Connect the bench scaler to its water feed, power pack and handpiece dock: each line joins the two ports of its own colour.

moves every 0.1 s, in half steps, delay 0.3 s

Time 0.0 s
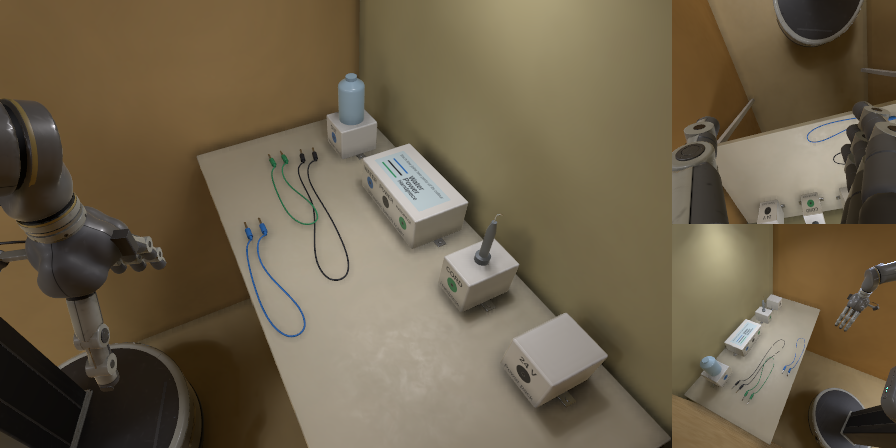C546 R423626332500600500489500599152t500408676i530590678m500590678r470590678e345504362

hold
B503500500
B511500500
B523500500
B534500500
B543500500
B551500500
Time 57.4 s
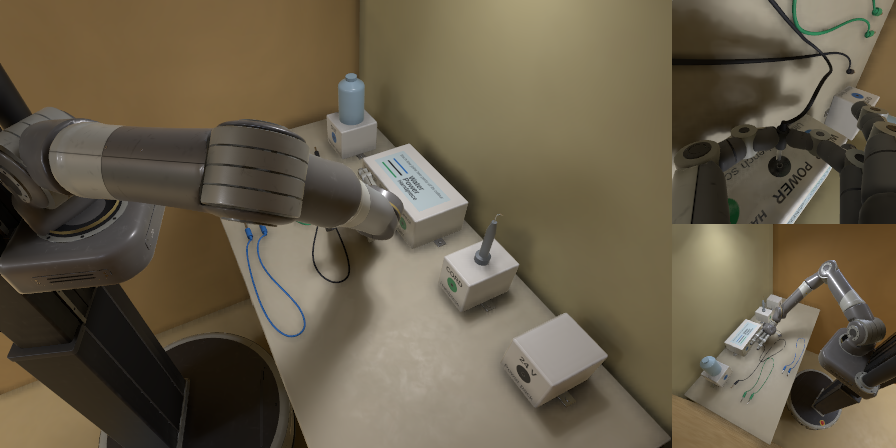C546 R512692446494567574470428563006t500482658i530590679m500512660r470589678e478573339

R513502507500492498500
R511500505500496500500
R508498503500498500500
R510500503
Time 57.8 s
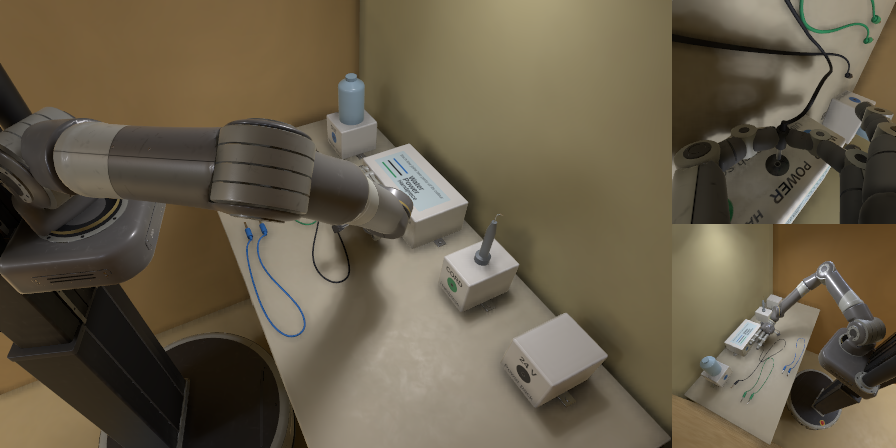C546 R514692447489567574464428560006t500482659i530593677m500512660r470594677e480574342

R513500505
R513500507
R513500507
R511500505
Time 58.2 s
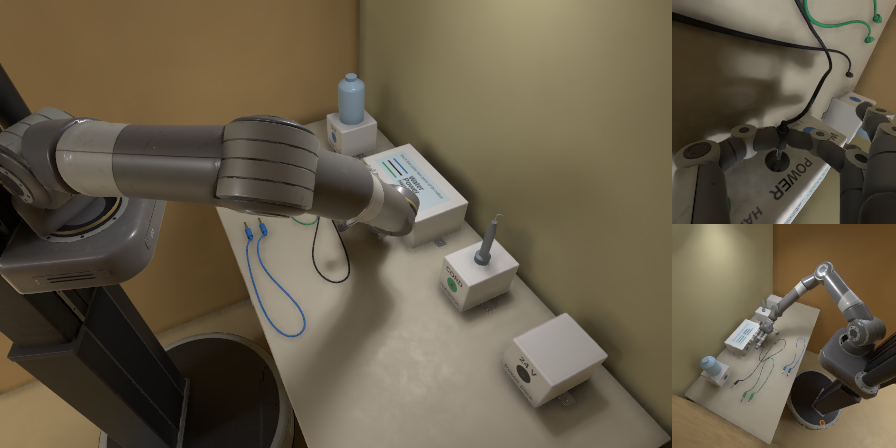C546 R517692448488567573463428559006t500482659i530593677m500512660r470594677e481575344

R509500505
R511500505t500513492i500501500m500480488r500501499
R515500506t500515490m500477485
R519500510t500517489i500501500m500474483
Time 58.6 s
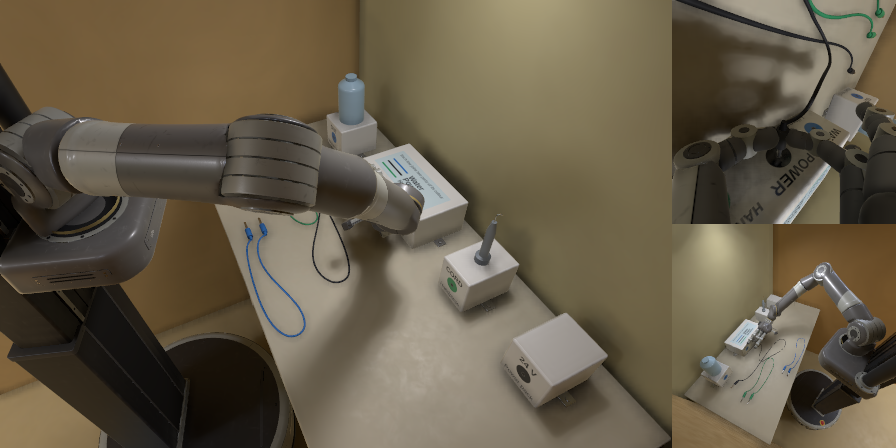C546 R519692449488567573464428559006t500482658i530593677m500512660r470594677e481575346

R519500510t500519487m500472480
R525498511t500521486m500469477
R530498515t500522486m500468476
R523498512
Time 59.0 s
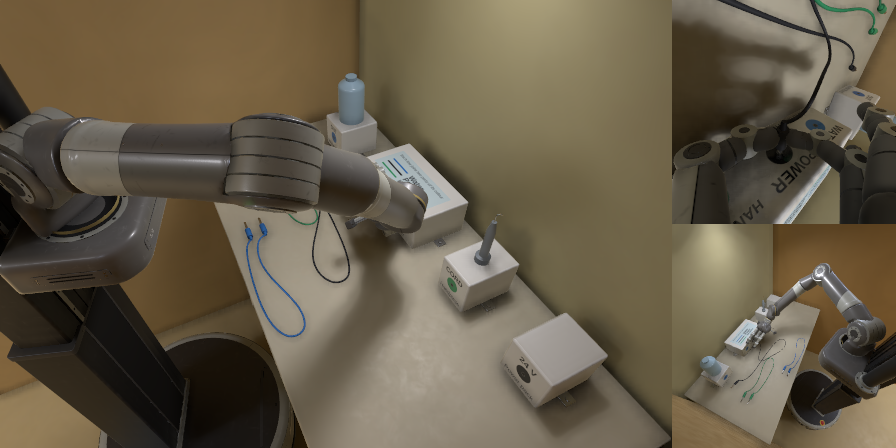C546 R521692450488567573464428559006t500482658i530594676m500512660r470594676e482576347

hold
hold
R517498508
R519498508
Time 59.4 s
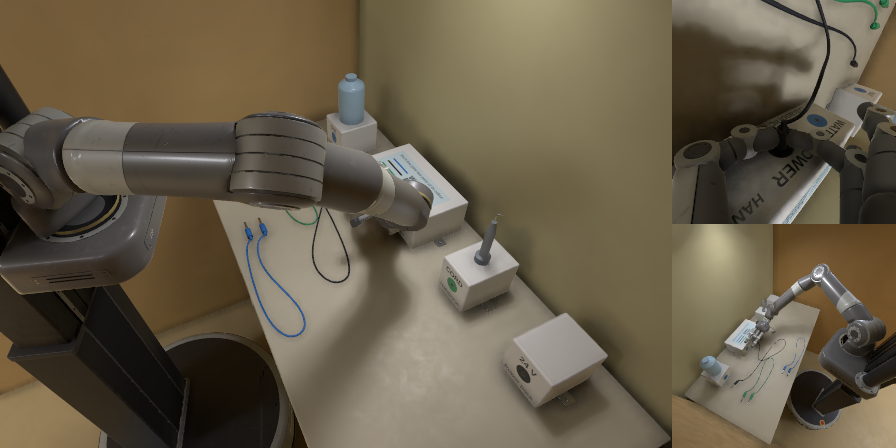C546 R523692451488567573464428560006t500483658i530595676m500512660r470595676e483577349

hold
hold
R515498506
R506498503
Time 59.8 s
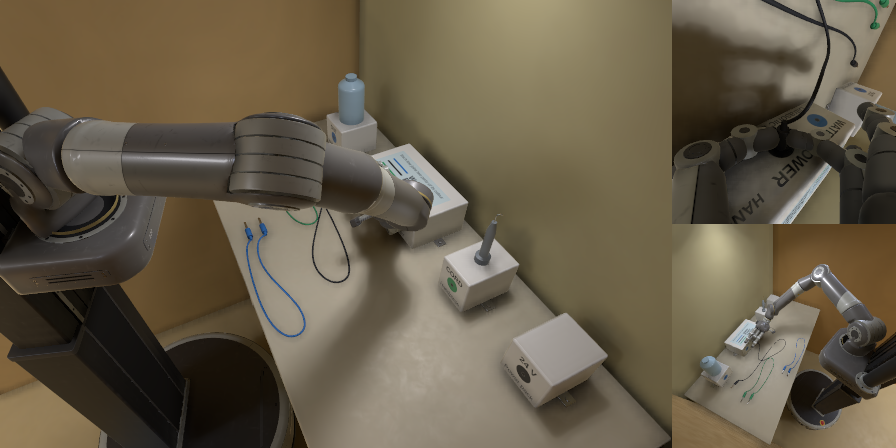C546 R523692451488567573464428560006t500483658i530595676m500512660r470595676e483577349

R500498500
R496498498
R494498497
hold
hold
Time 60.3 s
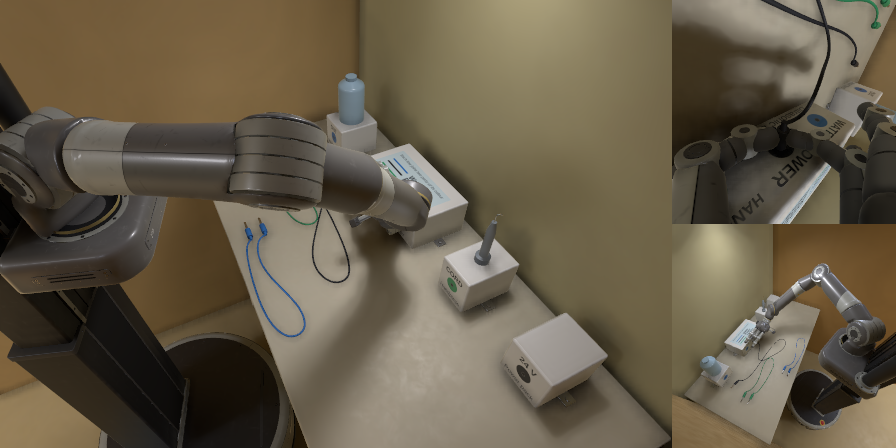C546 R523692451489567573464428560006t500483658i530595676m500512660r470595676e483577348

R498498500t500512493m500482489
R500498502t500500499m500499500
Rt500498500m500501500
R500500500t500497500m500502500
Rt500497500m500503500
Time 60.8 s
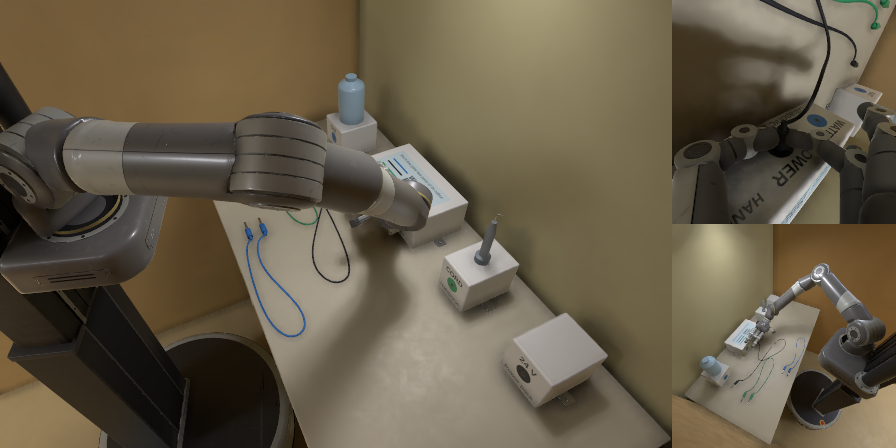C546 R523692451488567573464428560007t500482659i530595676m500512660r470595676e483577348

Rt500493500i500509496m500509500r500509496
Rt500493499i500517491m500510499r500519490
Rt500497499i500517490m500506499r500520488
R498500500i500515490m500502500r500516489
R493494491t500501500i500514490r500513490
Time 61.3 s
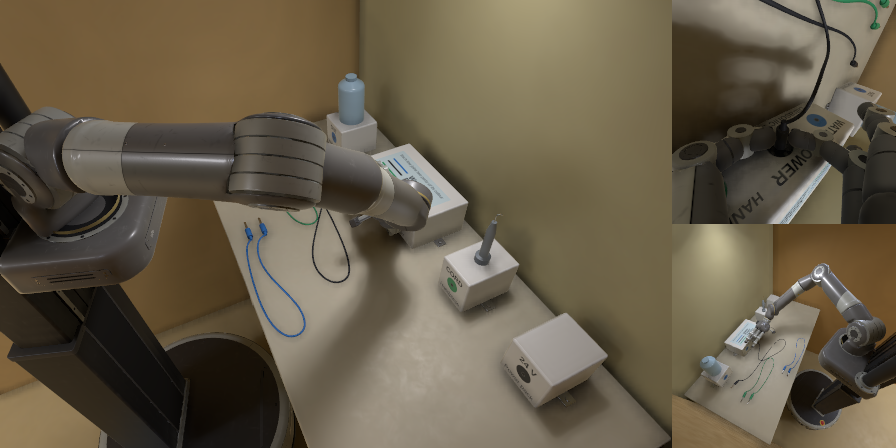C546 R523692451488567573463428559015t500478659i530596676m500516660r470596675e483577348

R486484479i500511491r500509493
R465468476498500498500i500507494
R442456480494502497500t500501500r500502498
R427456512489504495500i500502498r500501499e475414509
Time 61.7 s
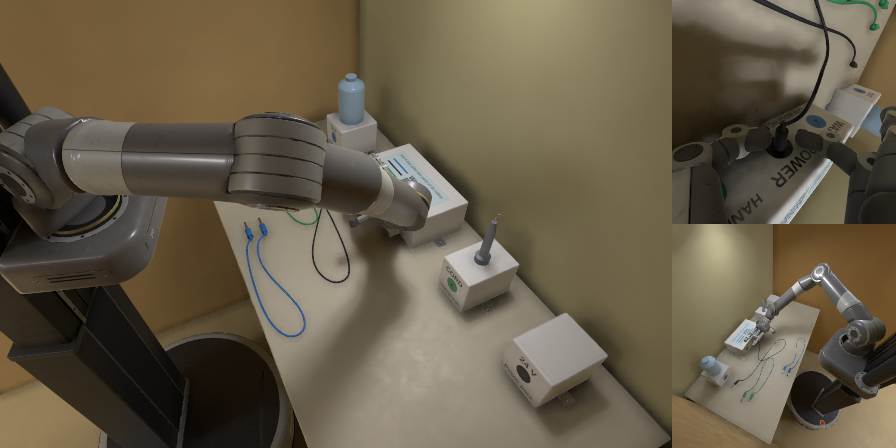C546 R522691450488567573463428560024t500475658i530619662m500523660r470621660e482575346

R423464548483504492500r500501499e486408554
R432474580477506490500
R443480593477506490500
R455486589479504490500
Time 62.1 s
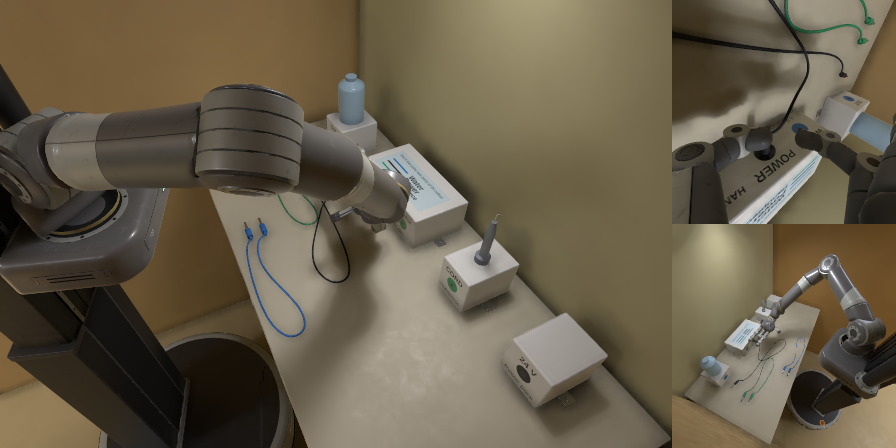C546 R509682449493572569462434565024t500475658i530624657m500522660r470624658e477558348

R466492580483504492500
R474494575485504492500
R477494569485504492500
R481494564485504494500
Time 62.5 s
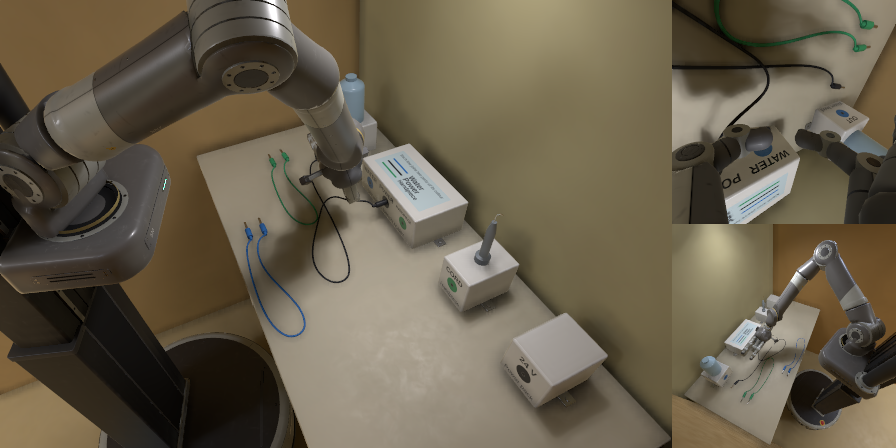C546 R498679466500581558461446575024t500475658i530624657m500522660r470624657e475545369

R483496562487504493500e453474608
R482498560487504493500e449480602
R484498558487504493500
R484498560487504493500
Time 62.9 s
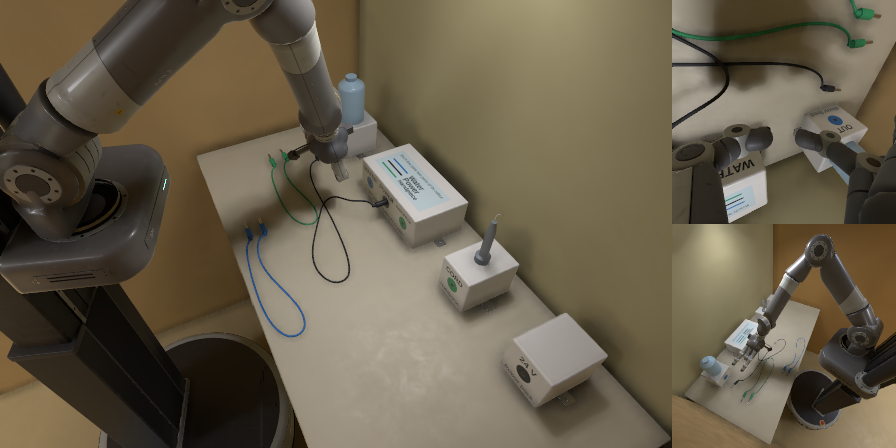C546 R493678481506587549461457582024t500475658i530624657m500522660r470624657e468536396

R484498560487504493500
R484498562487504493500e428500596
R483500564487504491500e429508590
R483504564485504492500e430516584
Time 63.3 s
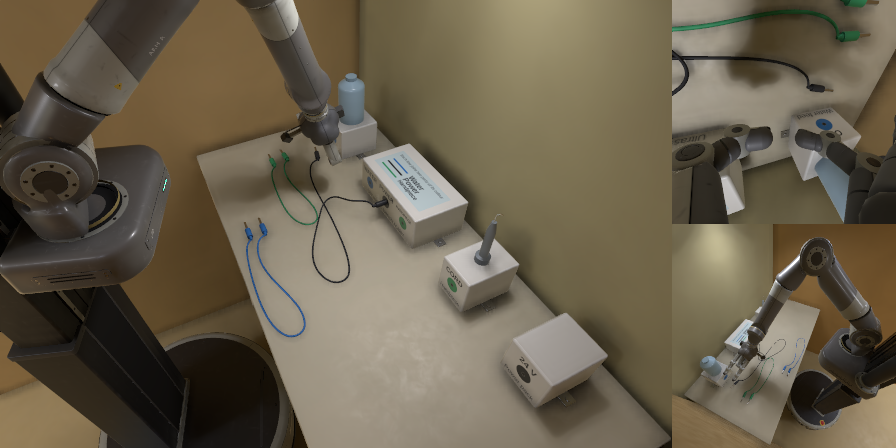C546 R490678495511591540462467586024t500475658i530624657m500522660r470624657e456533418

R483504566483506492500e427526584
R484508572481506490500e423536587
R485510566481506490500
R489514547483506490500
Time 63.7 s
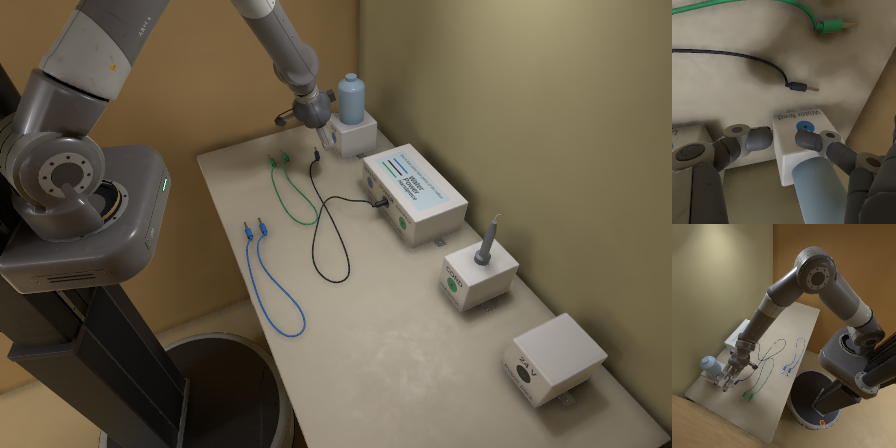C546 R486678510518594529463479591024t500475658i530624657m500522660r470624657e437536442

R495510525489504493500
R497504508
hold
hold
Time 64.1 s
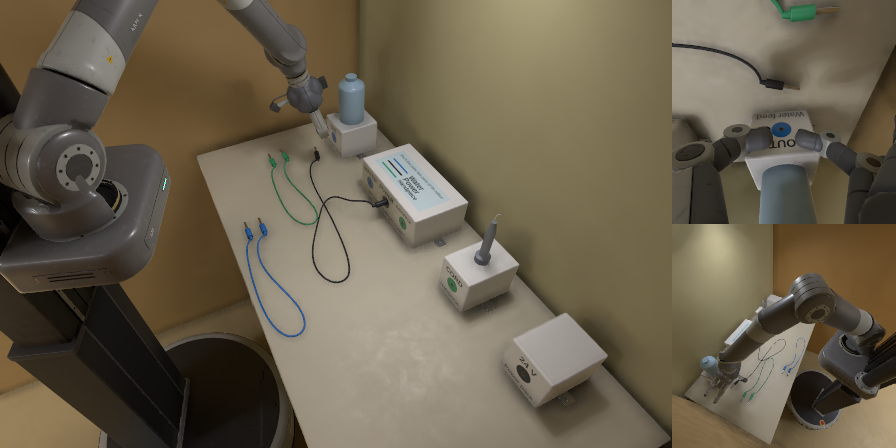C546 R484680522525596516466493594024t500475658i530624657m500522660r470624657e427543454

hold
R506532501
R512564501500498500500
R510578503
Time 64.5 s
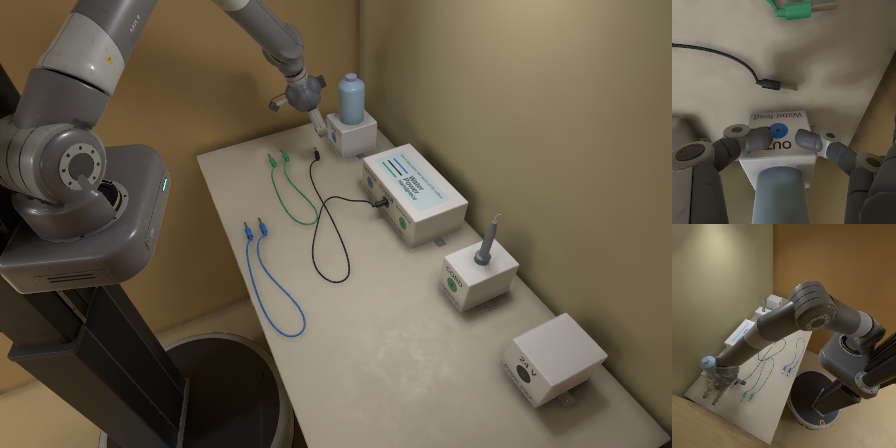C546 R483681523526595515467495594024t500475658i530624657m500522660r470624657e425545456

R504570502
R500556500
R500542498
R498528500
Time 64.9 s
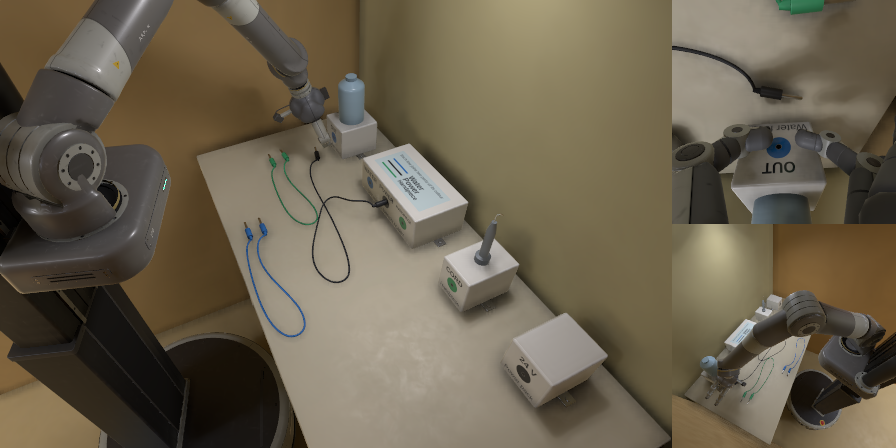C546 R485694524526596514466495594024t500475658i530624657m500522660r470624657e429556460

R496518498
R491506495
R485502492
R479502490
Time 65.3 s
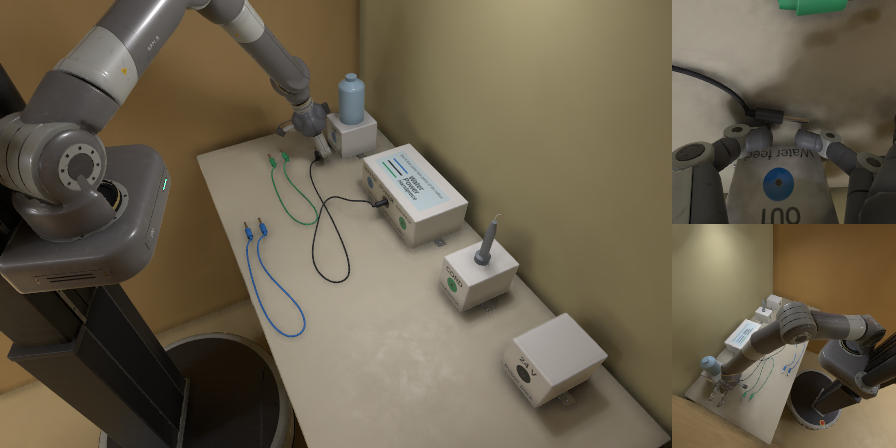C546 R485702523526596514466495594024t500475658i530624657m500522660r470624657e429561462

R477500488
R477500488
R479500490t500499501
R485502492
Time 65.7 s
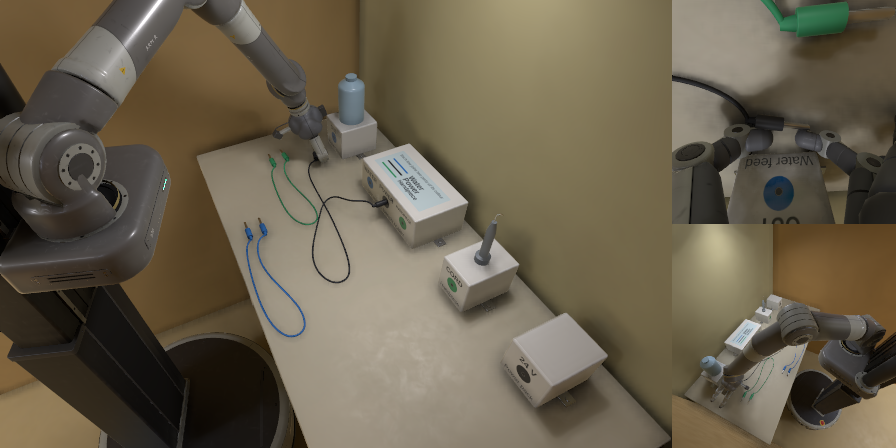C546 R482703522526595515466495594023t500476657i530624657m500522660r470624657e428560462

R491500495
R496496496t500499501
R500490498
R502482500
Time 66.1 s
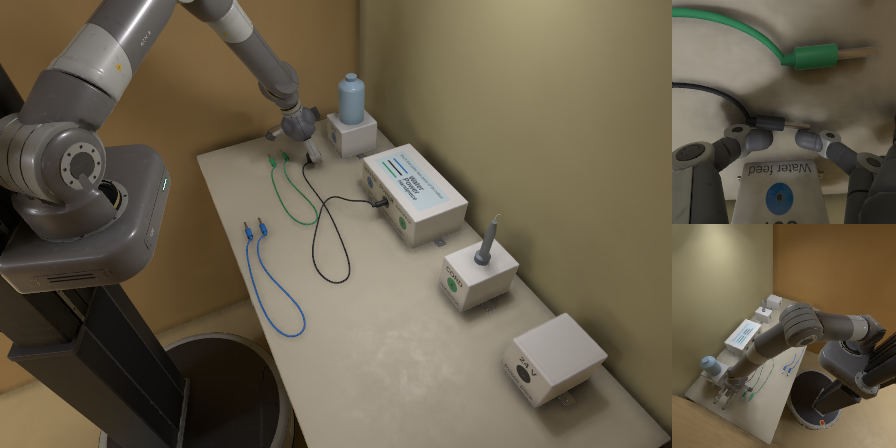C546 R478703520526595515466495594023t500476657i530624657m500522660r470624657e425558463

R500476498500498500500
R500476496500492500500
R500478496500486500500
R500478496500476500500
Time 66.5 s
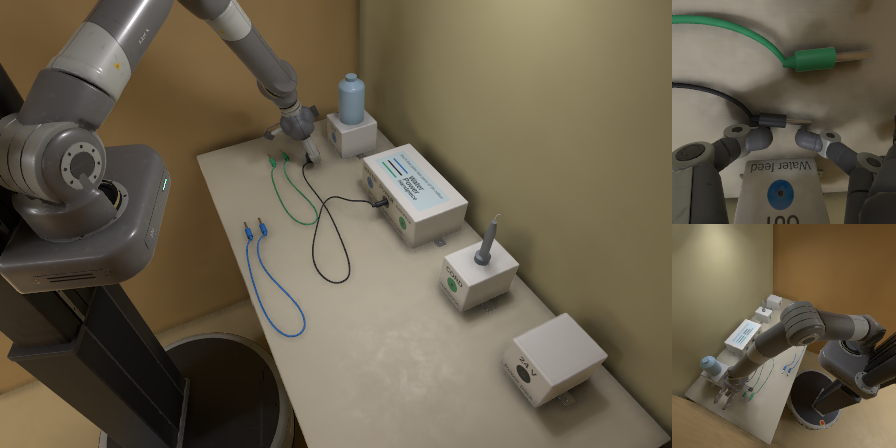C546 R477701520526595515466495594024t500475658i530624657m500522660r470624657e424556462

R497478494500468500500
R499478492500466500500
R497478492500466500500
R497480492500466500500
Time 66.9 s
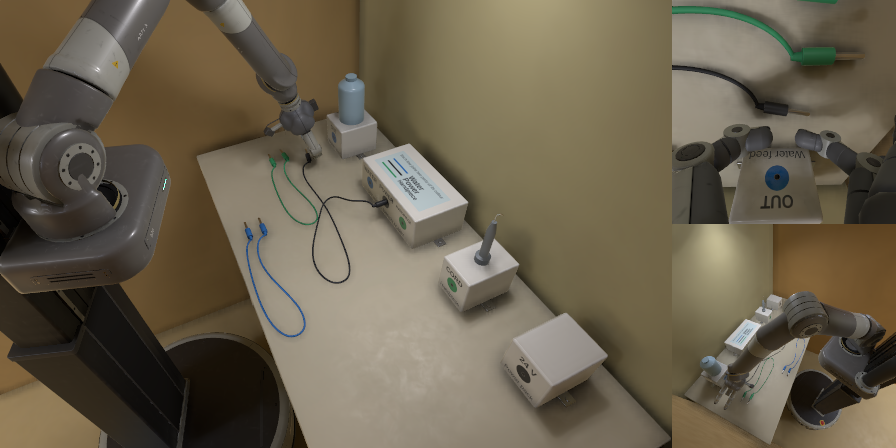C546 R477696519524595518455495589024t500475658i530624657m500522660r470624657e427551458

R497480490500466502500
R499480490500464502500
R497480490500464500500
R495480490500466500500
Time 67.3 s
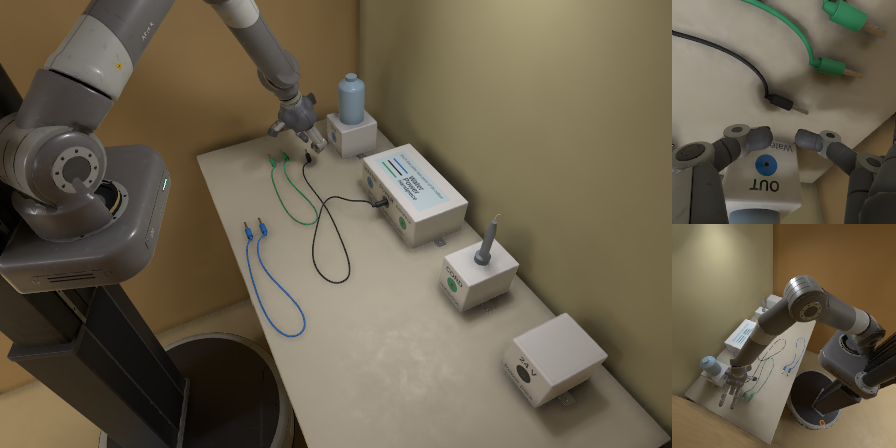C546 R476691517518595524431495572024t500475658i530624657m500522660r470624657e437544448

R495480492500466502500
R497480490500466502500
R499480490500466502500
R497482490500466500500
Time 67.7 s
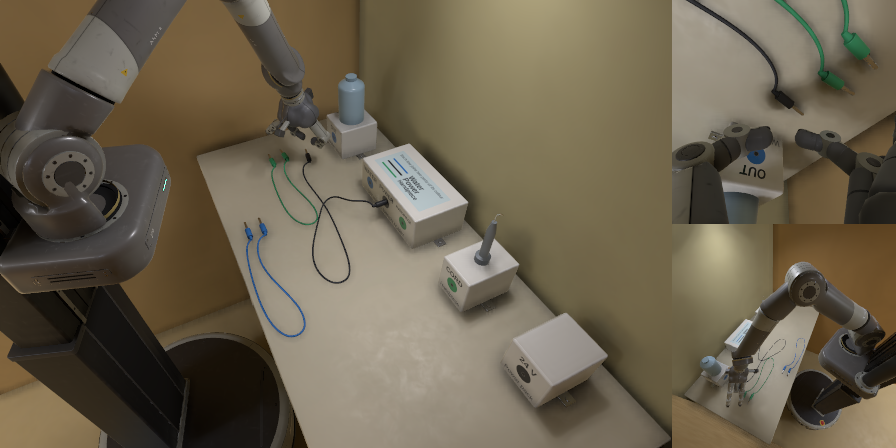C546 R475686515511595528414495550024t500475658i530624657m500522660r470624657e447541439

R497486494500466500500
R500490496500470502500
R502492498500478502500e522508480
R500496498500488500500e507502493
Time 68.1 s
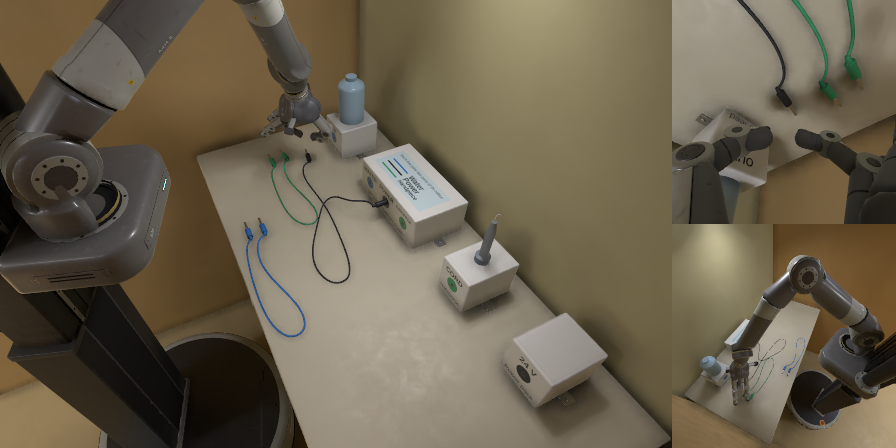C546 R474682514504595530404495529024t500475658i530624657m500522660r470624657e453541432

hold
hold
hold
R498512502500492502500
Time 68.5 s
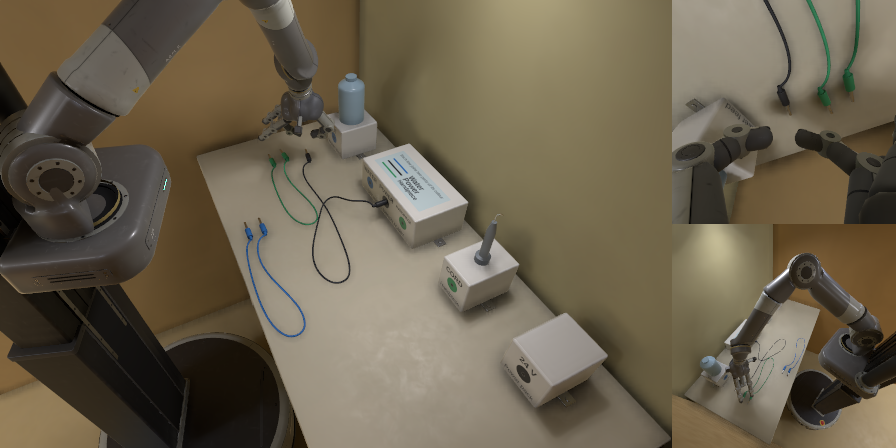C546 R474681513499595530401495512024t500475658i530624657m500522660r470624657e458542427

R498528502500484502500
R500542502500478500500
R500546502500474500500
R498548502500472500500
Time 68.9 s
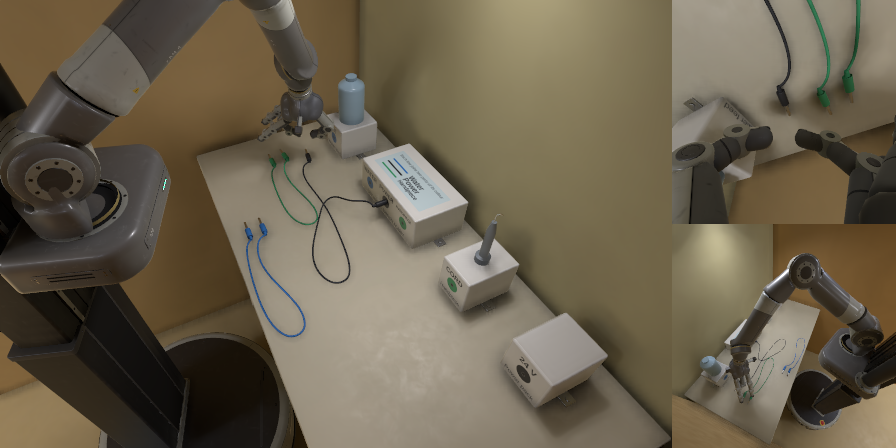C546 R474683513497595530400495507024t500475658i530624657m500522660r470624657e461546427

R500550500500472500500
R502540500500476500500
R500532500500482500500
R498528500
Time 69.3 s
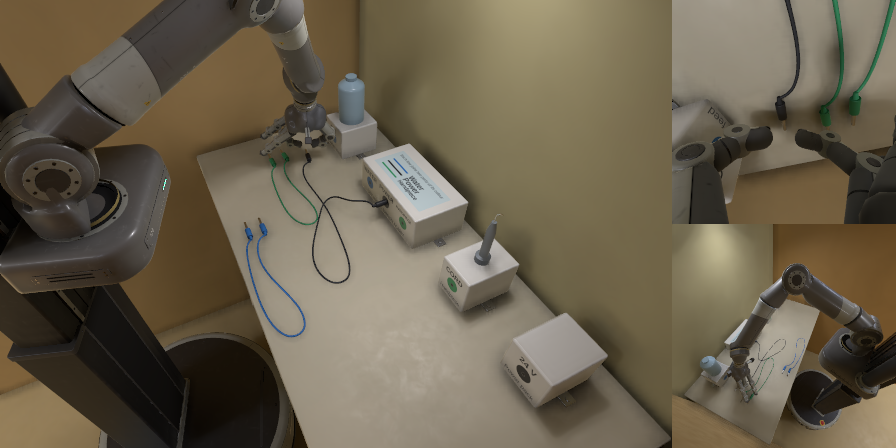C546 R473692514492596528401495490024t500475658i530624657m500522660r470624657e466554427

R500528498500498500500
R500524498
R500516500
R500506500
